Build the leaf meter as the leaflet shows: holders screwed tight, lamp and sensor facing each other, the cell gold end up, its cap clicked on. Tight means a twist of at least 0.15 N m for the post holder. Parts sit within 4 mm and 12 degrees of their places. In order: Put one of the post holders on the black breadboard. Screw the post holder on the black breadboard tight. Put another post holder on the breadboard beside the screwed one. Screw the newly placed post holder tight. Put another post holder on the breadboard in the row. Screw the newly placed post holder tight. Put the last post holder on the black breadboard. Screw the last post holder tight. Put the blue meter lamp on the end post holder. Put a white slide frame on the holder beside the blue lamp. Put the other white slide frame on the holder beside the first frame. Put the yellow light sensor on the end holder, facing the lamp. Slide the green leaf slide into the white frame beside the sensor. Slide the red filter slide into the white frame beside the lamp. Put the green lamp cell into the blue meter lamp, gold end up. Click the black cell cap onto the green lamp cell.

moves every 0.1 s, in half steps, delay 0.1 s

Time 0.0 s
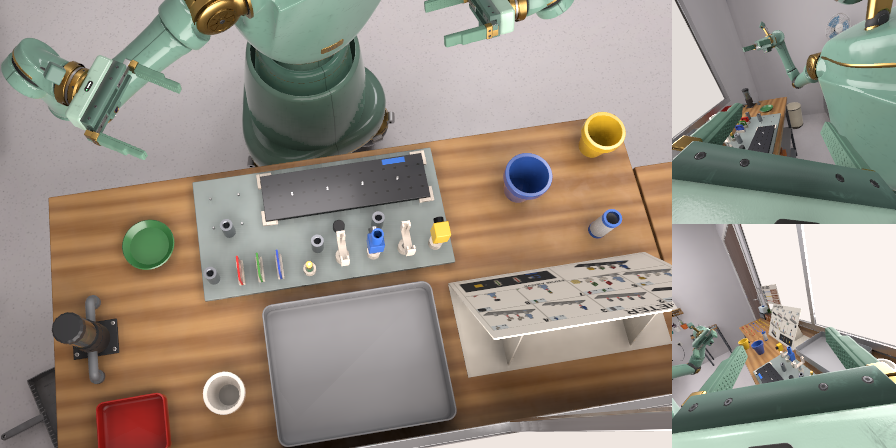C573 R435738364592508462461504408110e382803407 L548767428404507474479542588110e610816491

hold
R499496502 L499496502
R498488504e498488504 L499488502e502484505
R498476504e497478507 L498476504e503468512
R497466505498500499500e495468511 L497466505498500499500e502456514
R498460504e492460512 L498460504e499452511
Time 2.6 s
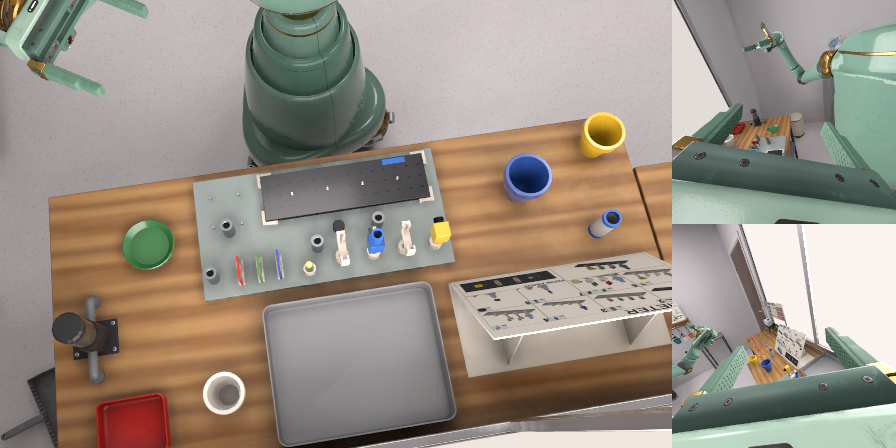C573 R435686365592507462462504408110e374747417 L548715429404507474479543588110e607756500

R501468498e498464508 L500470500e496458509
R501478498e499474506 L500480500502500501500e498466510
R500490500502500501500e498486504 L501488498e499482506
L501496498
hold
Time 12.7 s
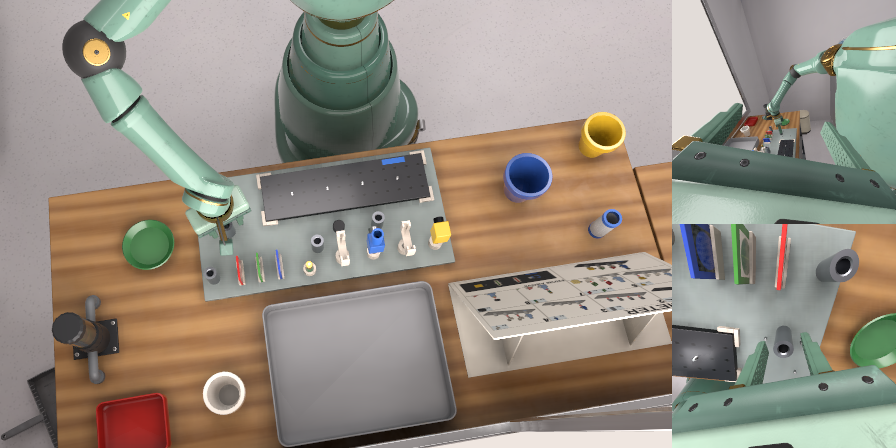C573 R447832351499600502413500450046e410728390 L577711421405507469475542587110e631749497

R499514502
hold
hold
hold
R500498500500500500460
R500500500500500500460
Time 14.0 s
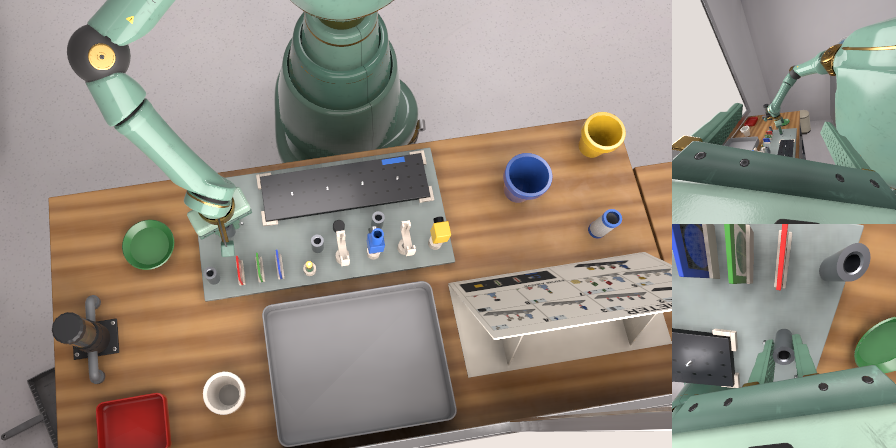C573 R447831351499600501413500450024e410727390 L576711421405507469475542587110e631749497

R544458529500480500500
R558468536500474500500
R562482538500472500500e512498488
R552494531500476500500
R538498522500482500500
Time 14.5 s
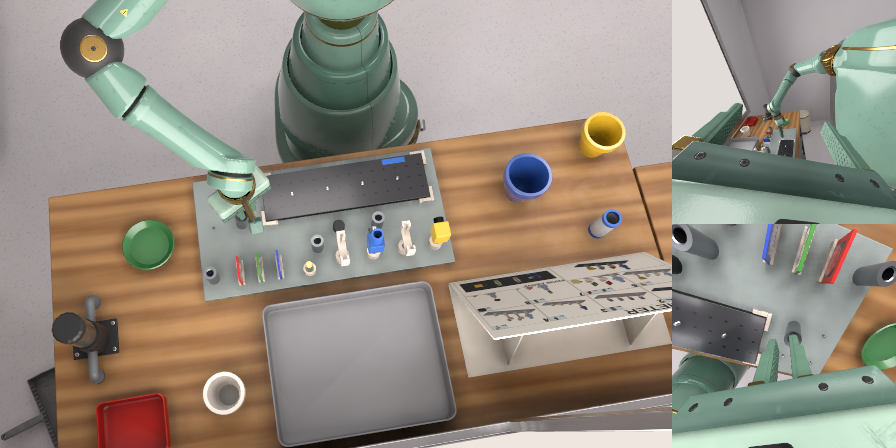C573 R460823359499600500426500433000e411726389 L577711421405507469475542587110e631749497

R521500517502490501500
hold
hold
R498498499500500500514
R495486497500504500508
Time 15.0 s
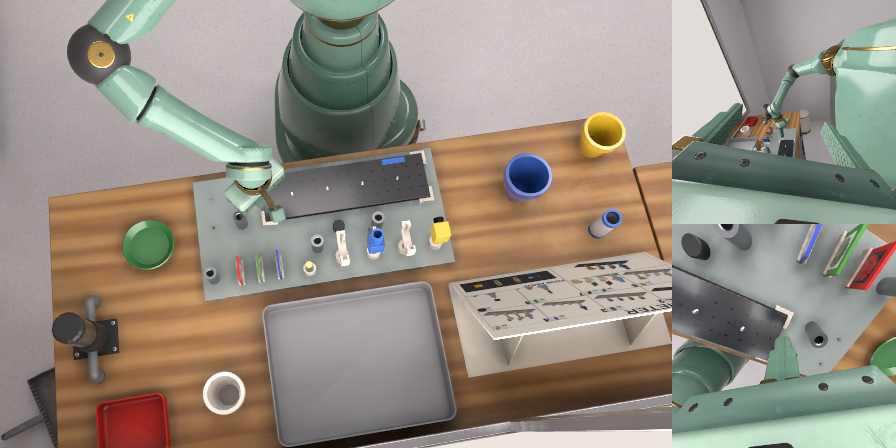C573 R464823362498600501430500428000e412726388 L576711421405507469475542587110e631749497

R489474495500508500513
R476478489500516500500
R466488482500522500530
R465496481500524500500
R465504481500524500508
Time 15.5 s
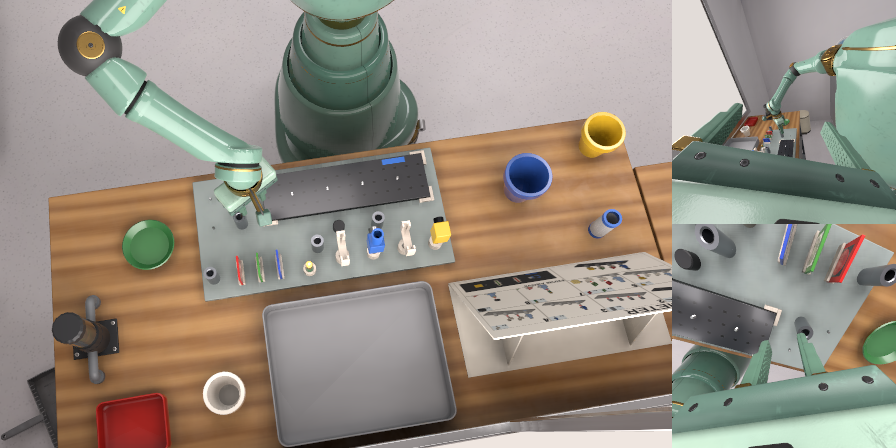C573 R458819359499600501421500438038e408724391 L576711421405507469475542587110e631749497

R472514485500520500500
R481520489500514500500
R491514496
R498506499
hold
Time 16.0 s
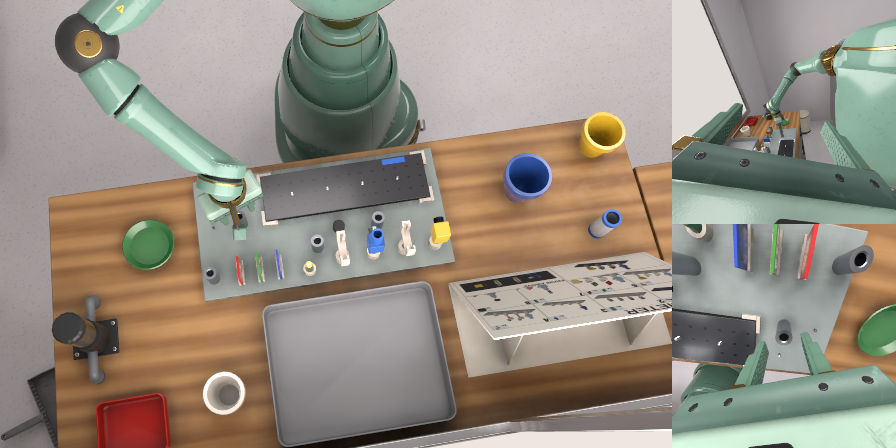C573 R453823356499600502414500449046e408724391 L576711421405507469475542587110e631749497

hold
hold
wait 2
R499510502498500499500
R499524502
R500534500
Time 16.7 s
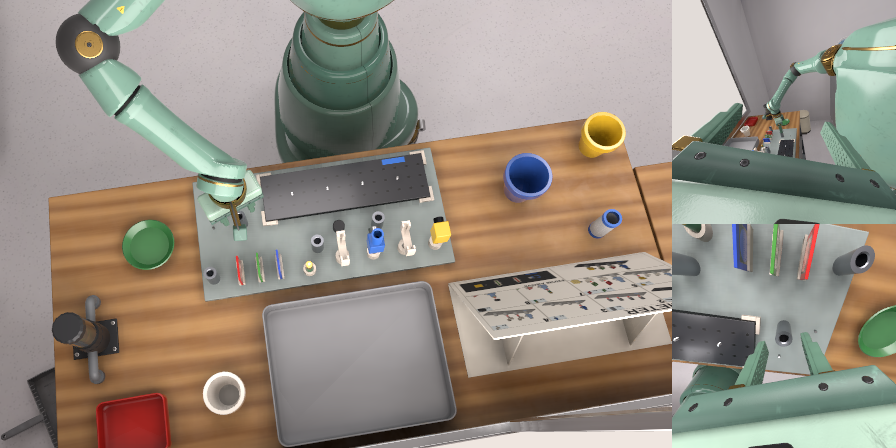C573 R453825356499600501414500449046e409725391 L577711421405507469475542587110e631749497

R500538500
R500534500
R500526500
R499514502
hold
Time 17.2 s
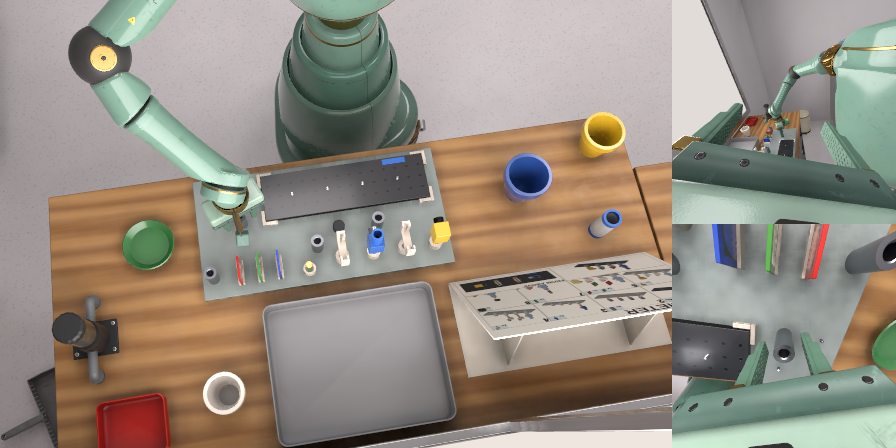C573 R453833356499600501414500449046e412729389 L576711421405507469475542587110e631749497

hold
hold
R500498500500500500460
R500498500500500500460
R500500500500500500466
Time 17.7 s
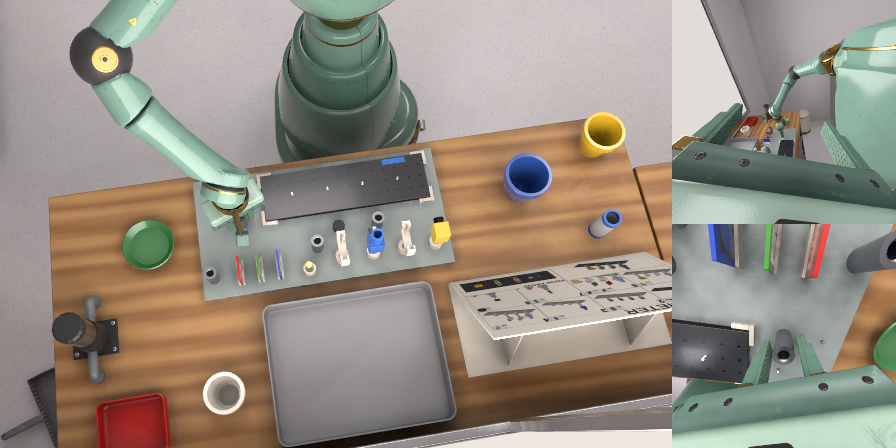C573 R453833356499600501414500449024e412729389 L577711421405507469475542587110e631749497

R500500500
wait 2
R500484500
R505468504500498500500
R522456515500488500500
R544456525500476500500
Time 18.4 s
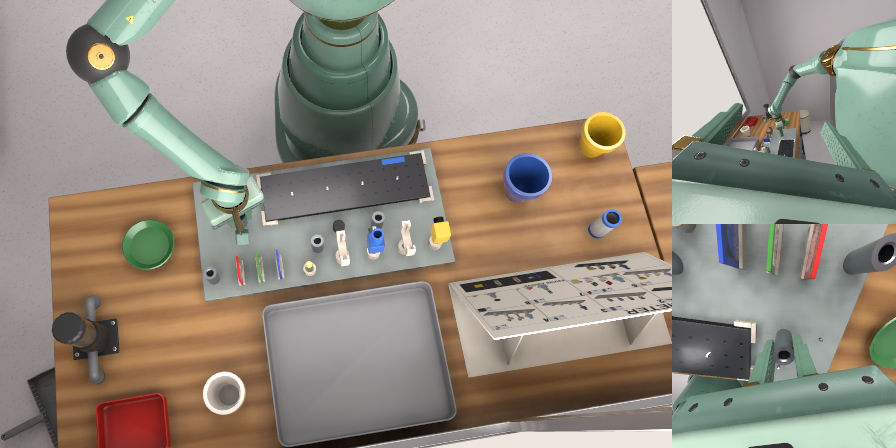C573 R454829356499600501415500447024e410727390 L576711421405507469475542587110e631749497

R554470530500470500500
R555486533502468501500
R548496529502472501500
R543498527500476500500
R550502530501472498500e526508482
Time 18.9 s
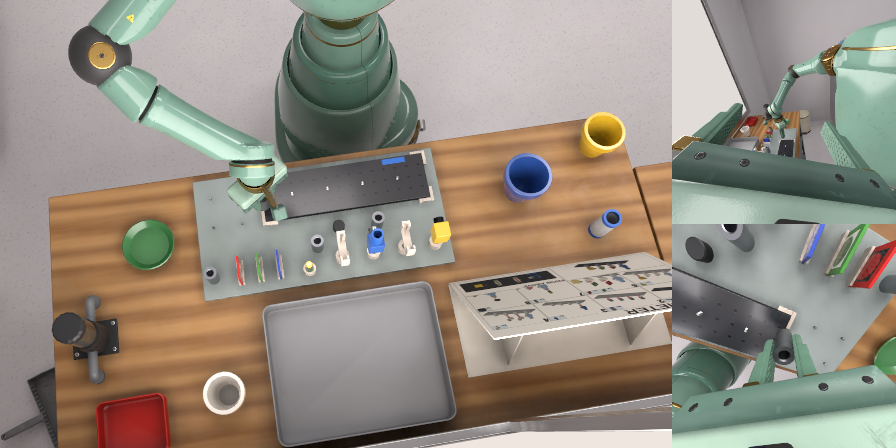C573 R468823364499600501432500427024e413728388 L577711421405507469475542587110e631749497

R557504534501468498500
R547504527500474500500
R531506519500482500500
R514506509
R503504504
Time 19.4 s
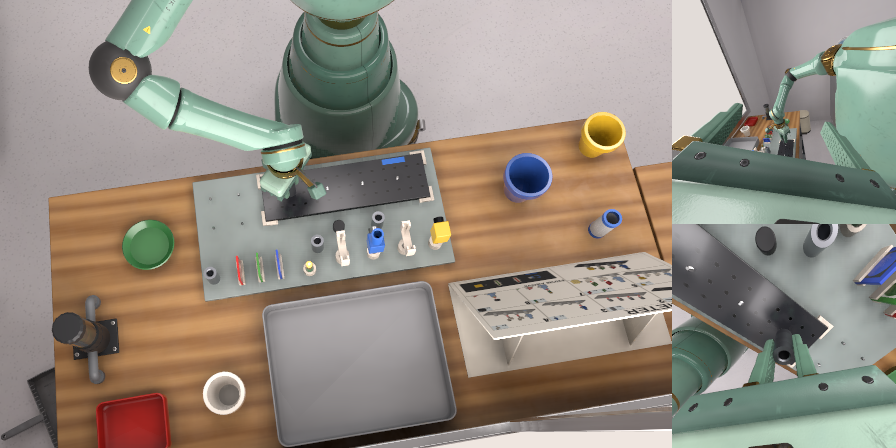C573 R479825371499600501450500413024e420731384 L577711421405507469475542587110e631749497

R499504502500500500500
hold
R500500500
hold
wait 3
R498506499500494500500
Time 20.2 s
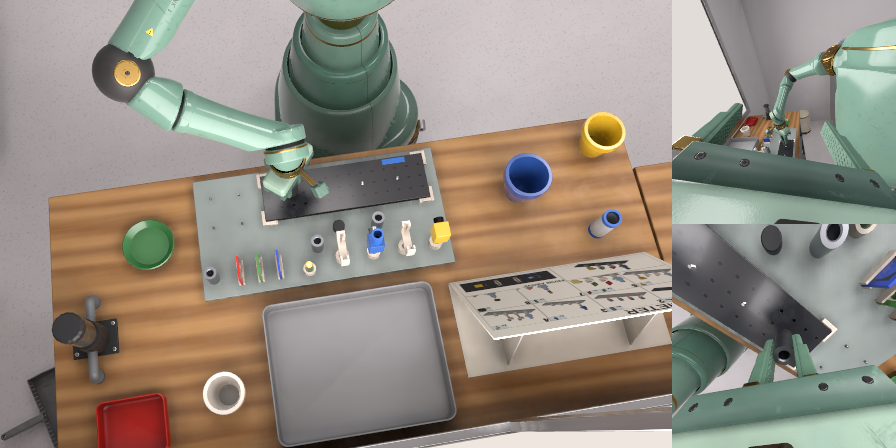C573 R479826371499600501450500413024e420731384 L577711421405507469475542587110e631749497

R498512499500488500500
R500512500500490500500
R500512500
R499512502
R499510502
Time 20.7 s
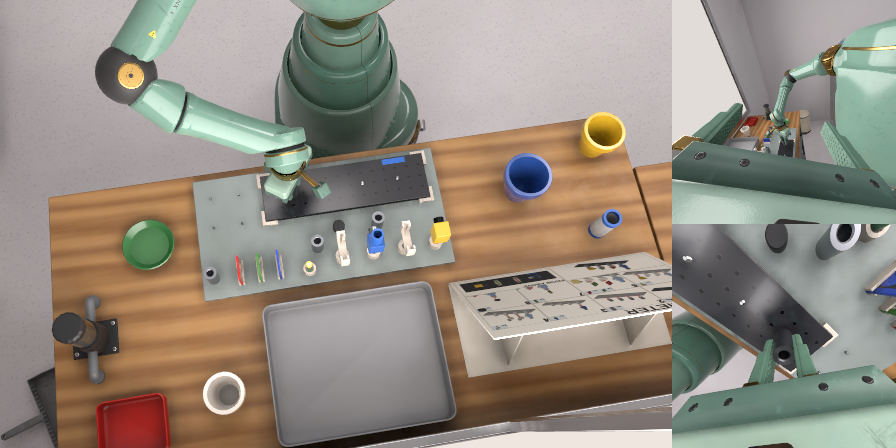C573 R479829371499600501456500410024e421733383 L577711421405507469475542587110e631749497

hold
hold
hold
R500504500500544500500
R500504500500590500500
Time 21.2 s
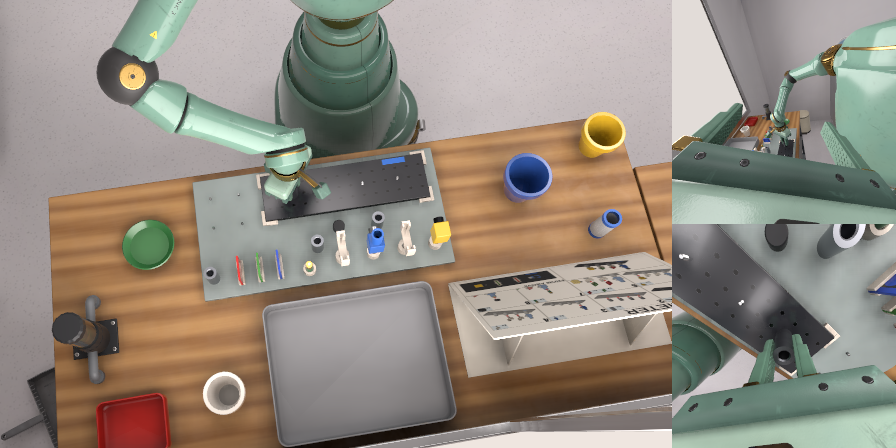C573 R479830371499600501445500417024e421733383 L576711421405507469475542587110e631749497

R500504500500606500500
R500504500500608500500
R500504500500610500500
R500504500499608502500
R500504500499608502500
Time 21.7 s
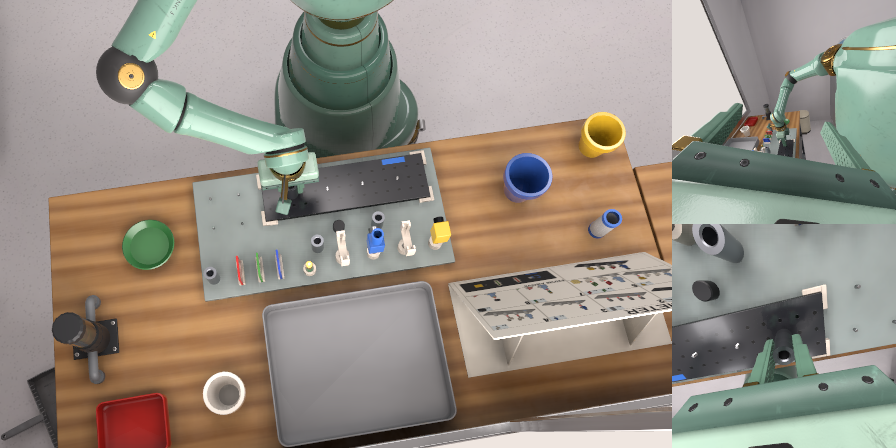C573 R479830371499600501400499503024e421734384 L576711421405507469475542587110e631749497

R500504500500608500500e504500497
R500504500499608502500
R500504500499608502500
R500504500500608500500
R500504500500608500500
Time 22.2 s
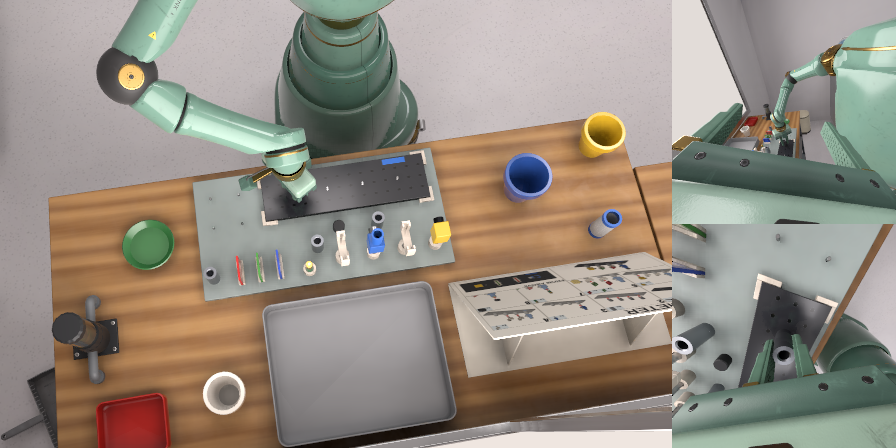C573 R479830371499600501451499587024e420735384 L576711421405507469475542587110e631749497

R500504500500608500500
R500504500500608500500
R500504500499608502500
R500504500499608502500
R500504500499608502500e504500497
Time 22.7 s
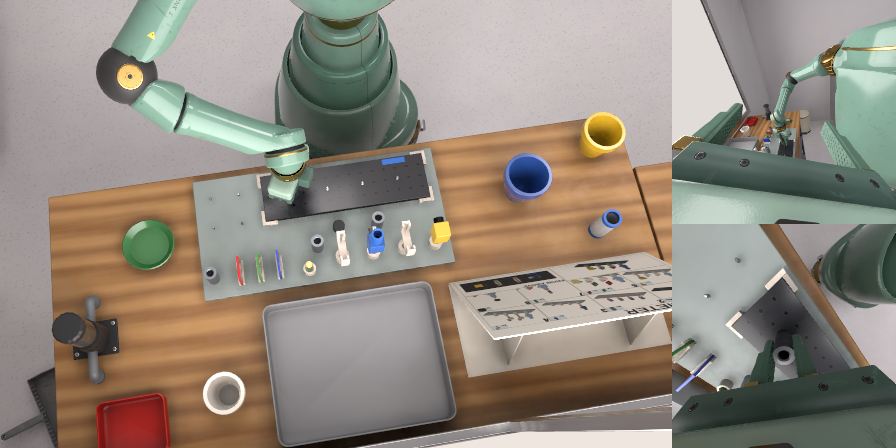C573 R479830371499600501549500587024e420736385 L576711421405507469475542587110e631749497

R500504500500608500500
R500504500500608500500
R500504500499608502500
R500504500499608502500
R500504500500608500500
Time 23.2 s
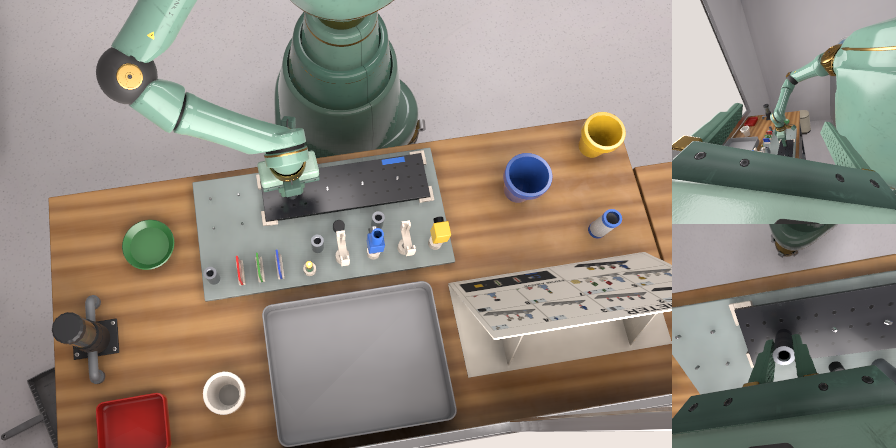C573 R479830371499600500600501503024e420736385 L576711421405507469475542587110e631749497

R500504500500608500500
R500504500500602500515
R500504500500564500513
hold
hold
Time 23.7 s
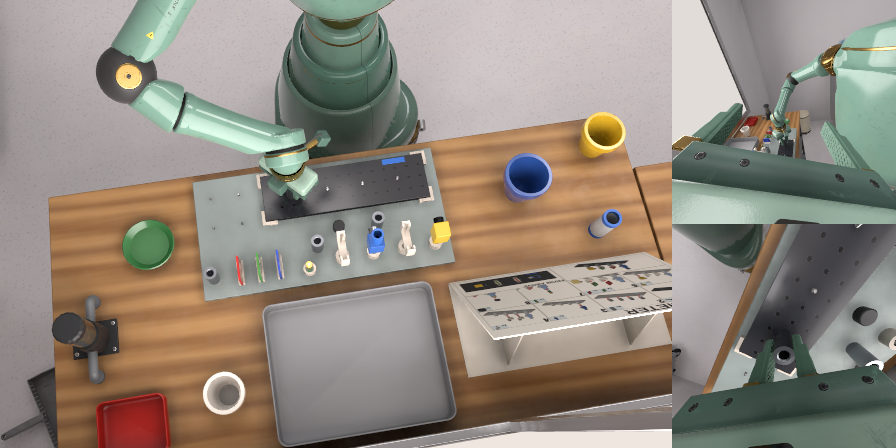C573 R479830371499600500579501439024e419737386 L576711421405507469475542587110e631749497

hold
R500502500
R500500500500492500500
R499498502500452500500
R499496502500408500500e503490495
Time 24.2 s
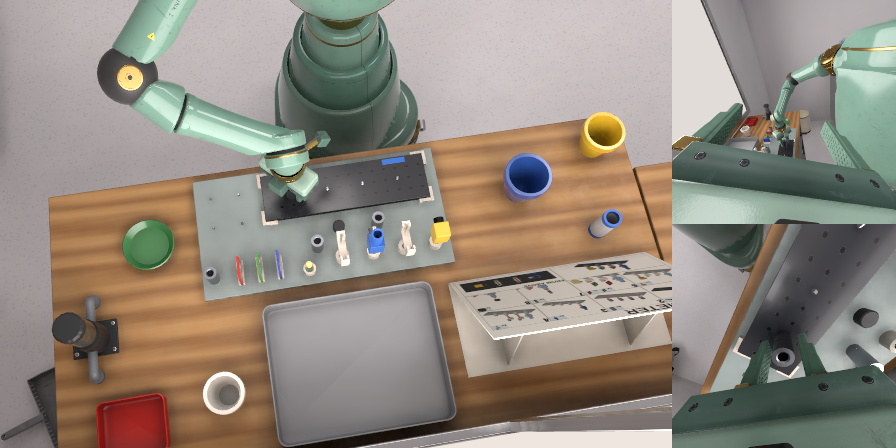C573 R479830371499600501588501453037e420737386 L577711421405507469475542587110e631749497

R500496500500388500500
R500496500500384500500
R500498500500382500500
R500500500500384500500
R500500500502384501500
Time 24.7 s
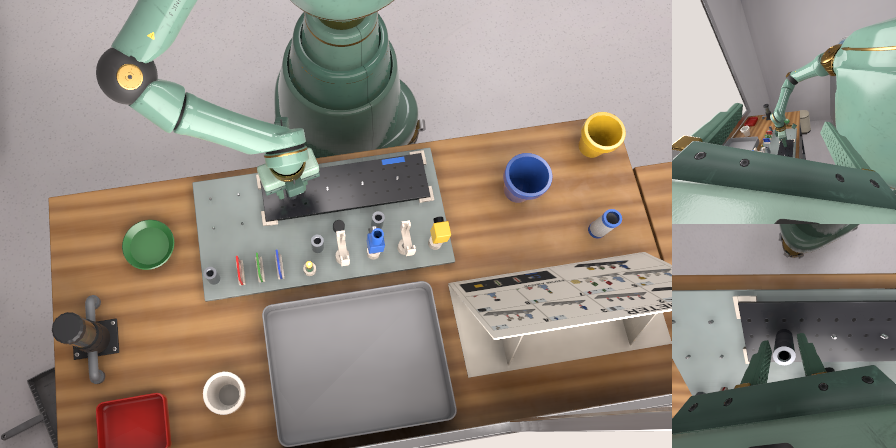C573 R479830371499600500582501557037e420736385 L576711421405507469475542587110e631749497

R500500500502382501500
R499500502500384500500
R499498502500384500500e502492496
R499498502500384500500
R500500500500384500500
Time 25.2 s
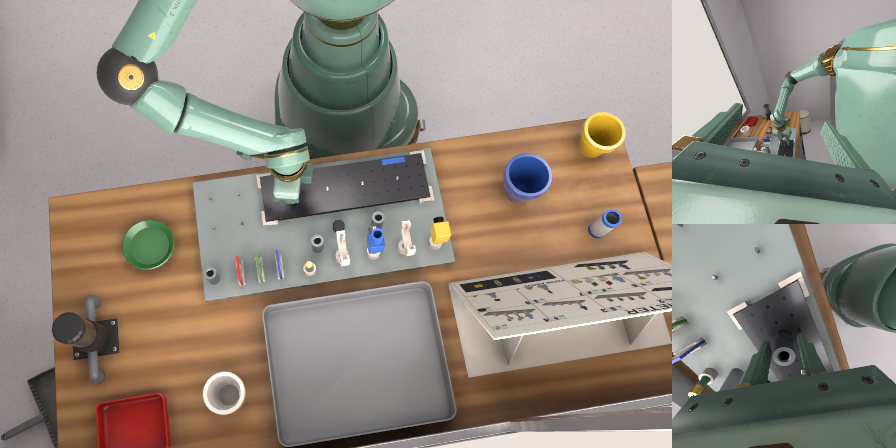C573 R479830371499600500485499599037e421735384 L576711421405507469475542587110e631749497

R500500500500384500500
R500500500500384500500
R499500502500384500500
R499500502500384500500
R500498500502384501500
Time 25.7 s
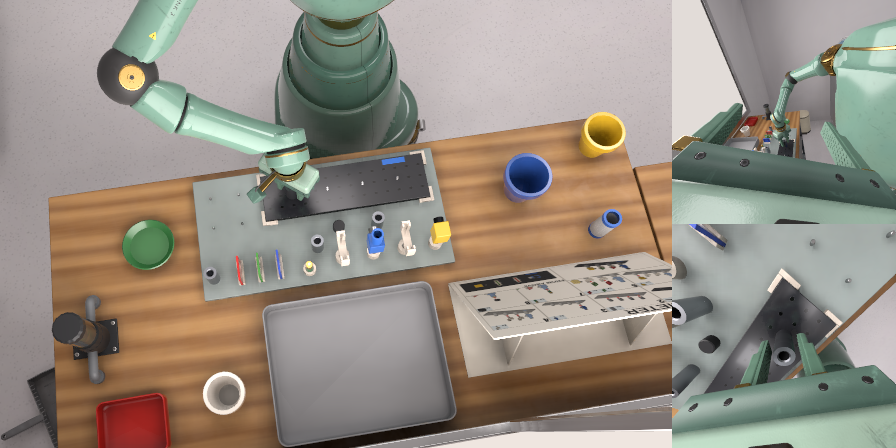C573 R479830371499600500404499529037e421735384 L577711421405507469475542587110e631749497

R500498500503384499500e503490495
R500500500501384498500
R500500500500384500500
R500498500500384500500
R500498500501392498500
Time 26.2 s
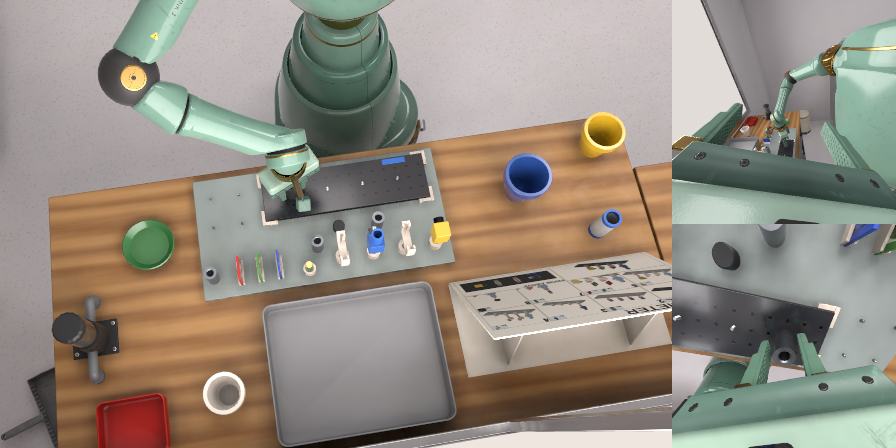C573 R479830371499600501432500427037e421734383 L577711421405507469475542587110e631749497

R499500502500432500500
hold
hold
hold
R500498500501500498463
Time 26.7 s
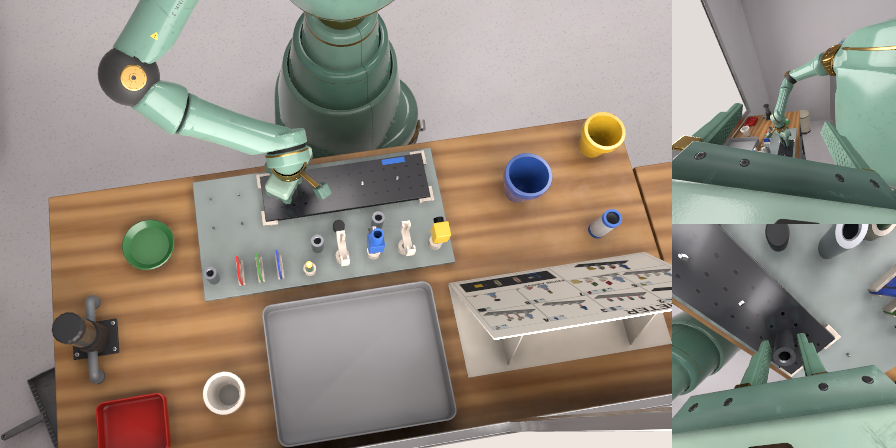C573 R479830371498600501456500410037e421734383 L577711421405507469475542587110e631749497

hold
R500500500500500500500
hold
R500500500500528500500
R500500500500574500500
R500500500500606500500
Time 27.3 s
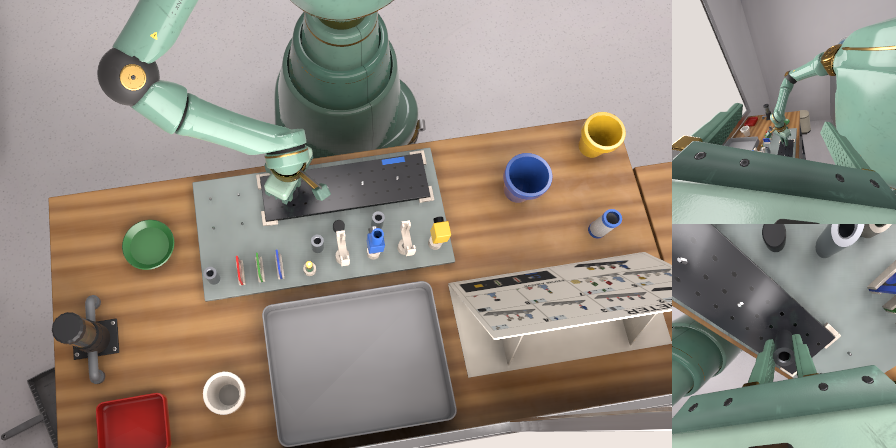C573 R479830371499600501442500418024e421734384 L576711421405507469475542587110e631749497

R500500500499616502500
R500500500499616502500e501498498
R500500500499616502500
R500500500499616502500
R500500500499616502500
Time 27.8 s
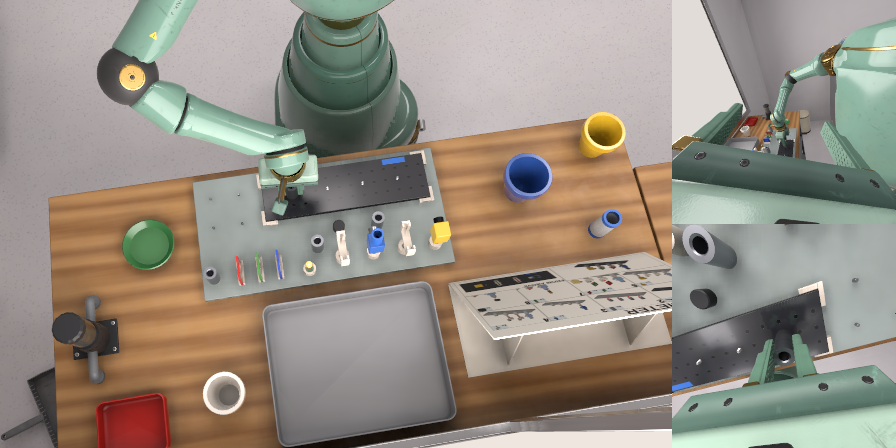C573 R479830371499600501401499515024e421734384 L576711421405507469475542587110e631749497

R500500500499616502500
R500500500499618502500
R500500500499618502500
R500500500499616502500
R500500500499616502500e504498497
